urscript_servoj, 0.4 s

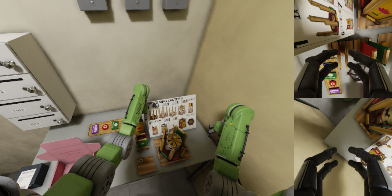R joints 29 -17 78 59 123 144 33, 461 -410 224, 12 -6 -99, 49 87 0, 26, tips 18 -21 147, 18 21 147, -18 20 146, -18 -21 146. L joints -16 44 0 69 118 151 140, 616 42 195, 0 0 -100, -99 -12 0, 23, tips 19 20 146, 18 -20 147, -18 -20 146, -18 20 147. Torso joints 836. Base. Camera 118 0 839, 74 2 -67, 2 -100 0
servoj([0.5126, -0.3015, 1.3531, 1.0222, 2.1516, 2.5130, 0.5739]) # right
rq_move(203) # right
set_thumb([0.018, -0.021, 0.147]) # right
set_index([0.018, 0.021, 0.147]) # right
set_middle([-0.018, 0.020, 0.146]) # right
set_ring([-0.018, -0.021, 0.146]) # right
servoj([-0.2810, 0.7738, 0.0061, 1.2084, 2.0530, 2.6340, 2.4521]) # left
rq_move(208) # left
set_thumb([0.019, 0.020, 0.146]) # left
set_index([0.018, -0.020, 0.147]) # left
set_middle([-0.018, -0.020, 0.146]) # left
set_ring([-0.018, 0.020, 0.147]) # left
set_torso([0.836])
set_base([0.000, 0.000, 0.0000])

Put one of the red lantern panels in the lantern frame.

set_index([0.018, 0.020, 0.147]) # right
set_ring([-0.018, -0.020, 0.146]) # right
servoj([-0.2122, 0.7898, -0.0341, 1.1923, 2.1237, 2.5381, 2.5915]) # left
set_base([0.000, 0.000, -0.0001])
